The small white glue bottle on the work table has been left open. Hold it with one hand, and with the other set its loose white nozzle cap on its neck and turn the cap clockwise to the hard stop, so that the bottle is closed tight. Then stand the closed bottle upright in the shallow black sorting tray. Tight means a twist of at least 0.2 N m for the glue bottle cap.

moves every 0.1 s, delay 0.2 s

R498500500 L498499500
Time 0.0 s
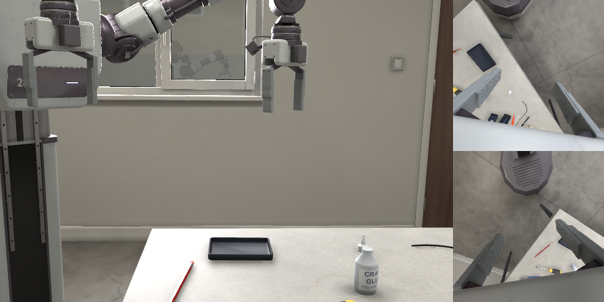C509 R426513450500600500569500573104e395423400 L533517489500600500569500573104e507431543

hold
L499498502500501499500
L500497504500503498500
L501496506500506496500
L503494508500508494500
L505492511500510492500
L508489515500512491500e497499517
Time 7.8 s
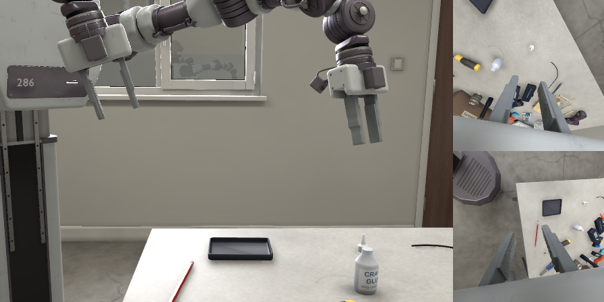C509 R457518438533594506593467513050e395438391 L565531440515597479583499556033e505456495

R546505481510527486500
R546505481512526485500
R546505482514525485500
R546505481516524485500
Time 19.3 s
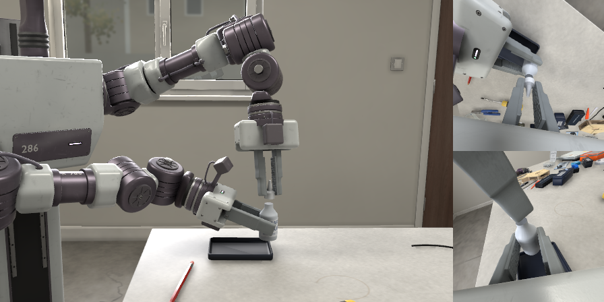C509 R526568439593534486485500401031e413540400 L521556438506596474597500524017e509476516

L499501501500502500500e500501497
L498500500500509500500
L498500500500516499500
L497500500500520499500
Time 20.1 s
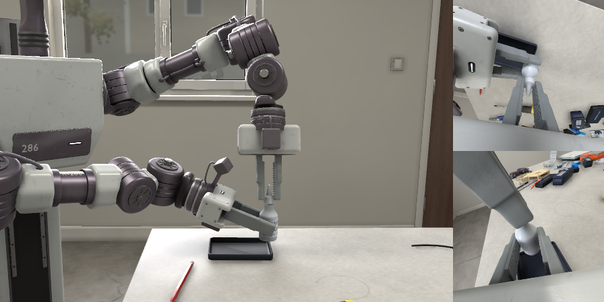C509 R526569439593534486485500401031e413540400 L520558438500596474600500499017e509476516

L497499501500519499511
L497499500500513500500
L498499500
hold
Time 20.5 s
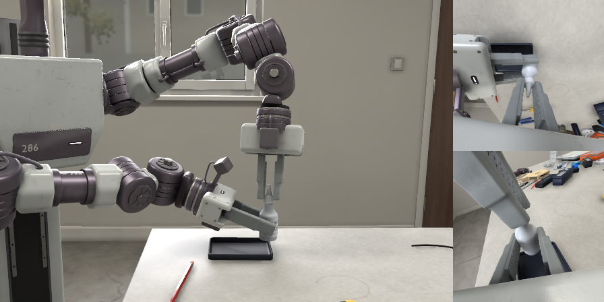C509 R526568439593534486485500401031e413540400 L520558438493596475595500470017e508476515

L499499501501499499500
L499499502507496497500
L500500504514493495500
L500500504517491495500e476490453
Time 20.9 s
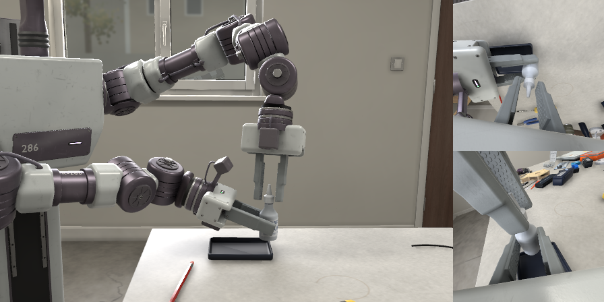C509 R526568439593534486485500401031e413540400 L520558438491597476594500466028e508476514

L500500504517488496500
L500499503511475498500
L499499502505461499500
L499499503501452500500e499505494
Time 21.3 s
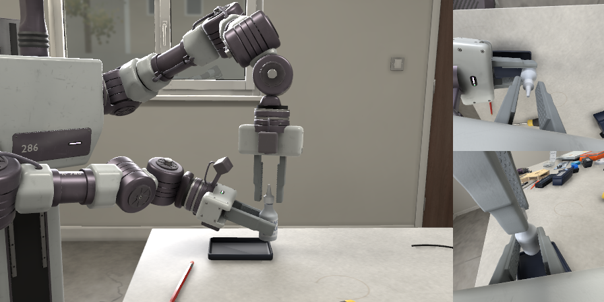C509 R526568439593534486485500401031e413540400 L520558439499600496597500478028e500472500

L499499502500449500500e498501496
L498499501500450500500e499501497
L498500500500450500500
L499500500500450500500e500504497
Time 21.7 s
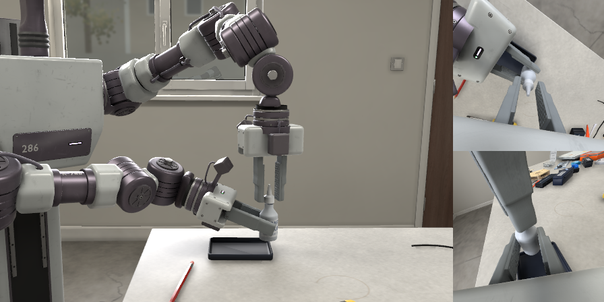C509 R526568439593534486485500401031e413540400 L521558440500600500593500538028e499473497

L499499500500453500500
L498498501500470500500
L498499501500487500500
hold
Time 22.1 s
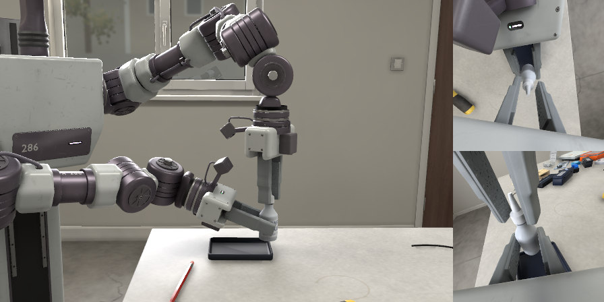C509 R526568439593534486485500401031e413540400 L521558440500600500547500588028e499474496

L499500500500500500472
hold
hold
L498499501
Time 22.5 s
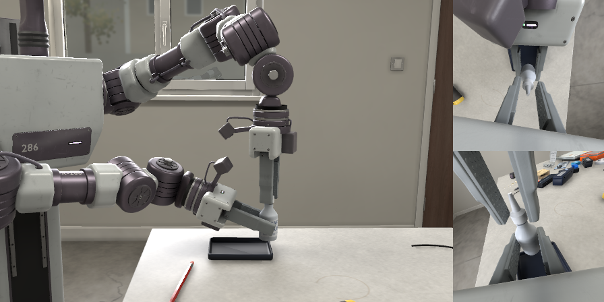C509 R526568439593534486485500401031e413540400 L521558440500600500537500593028e500475496

hold
hold
hold
hold
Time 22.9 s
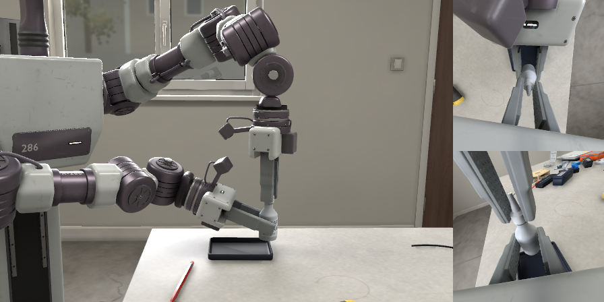C509 R526568439593534486486500401031e413540400 L520558440500600500537500593018e500475496

L499499501500504500500
L499499501500523500500
L499499501500544499500e494492497
L498499501500556499500
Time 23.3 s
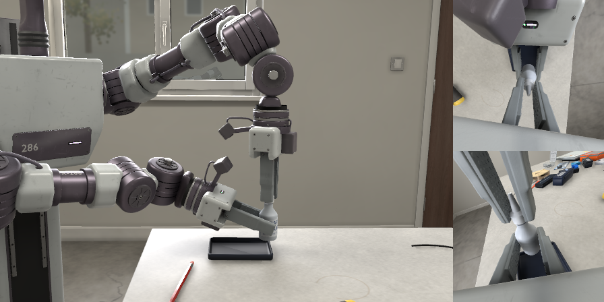C509 R526568439593534486485500401031e413540400 L520558440500600500538500592017e500475496

L498498501500557500500
L498499501500559500500
L499499501500559499500e497499496
L499499501500558499500
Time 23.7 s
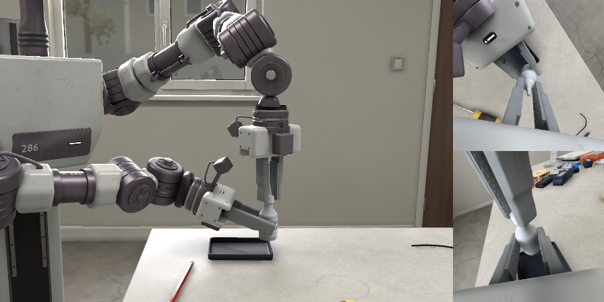C509 R526568439593534486486500401031e413540400 L520558440500600500588500547017e498471497

L499499501500557500500e500504495
L499499501501558500500e500505495
L499499501500558499500
L499500501500558499500e499501498
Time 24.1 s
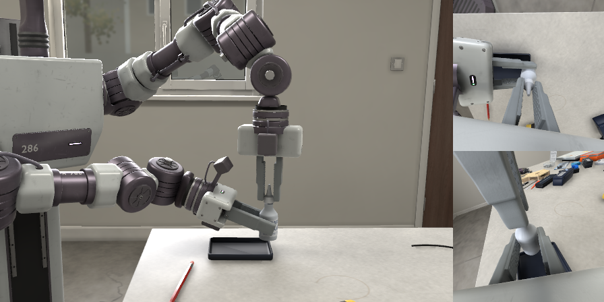C509 R526568439593534486485500401031e413540400 L520558440500600499594500467017e497470497

L498499501500558499500e499502496
L499499501501558500500e499505495
L499499501501559500500e499504495
L499499501500558499500e500503496
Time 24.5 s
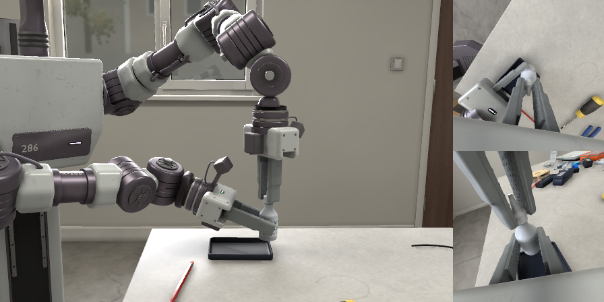C509 R526568439593534486485500401031e413540400 L520558440500600499541499409017e497470497

L499499501500558499500e500503497
L499499501500559500500
L499499501500558500500e498501496
L499499501500558499500e499502495
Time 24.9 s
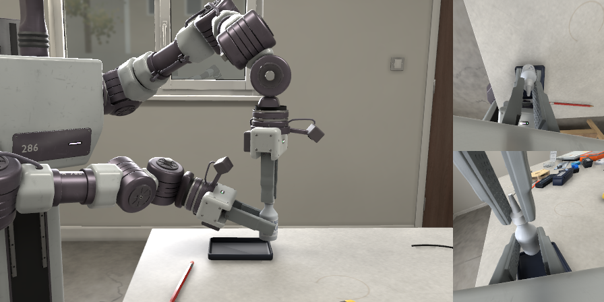C509 R526568439593534486485500401031e413540400 L520558440500600500461500408017e498471497

L499499501500559499500e500504496
L499499501500559499500e500503496
L499499501500558500500e499502496
L499499501500558500500e499502496
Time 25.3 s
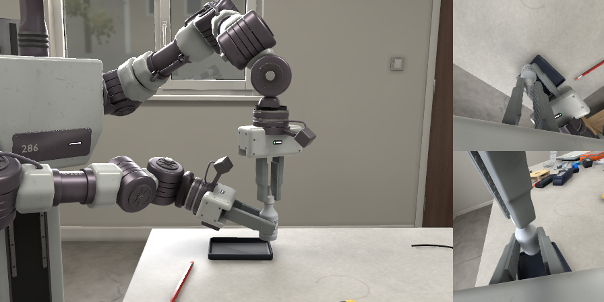C509 R526568439593534486485500401031e413540400 L520559440500600500406500466017e497470497

L498499500500558499500e499502496
L498499500500558499500e499502496
L498499501500555499500e500503496
L499499501500536500500
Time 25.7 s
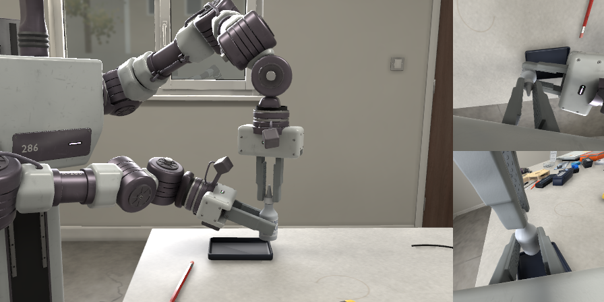C509 R526568439593534486485500401031e413540400 L521559440500600500411500545017e497470497

L499499501500515500500
hold
hold
L498499501500500500510
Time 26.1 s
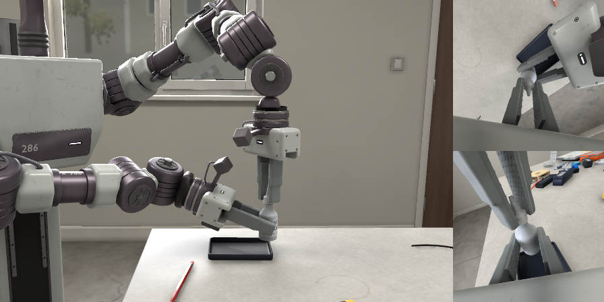C509 R526568439593534486485500401031e413540400 L521559440500600500445500584017e497470497

hold
hold
L499499500
L499499500500496500500
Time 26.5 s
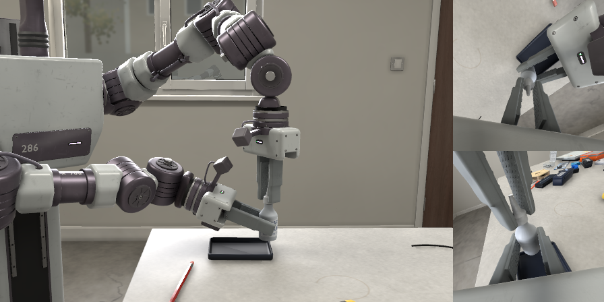C509 R526568439593534486485500401031e413540400 L520559440500600500445500584022e497470497

L499499500500478500500
L498499500500458500500
L498499501500447500500
L499499501500445500500e502508496
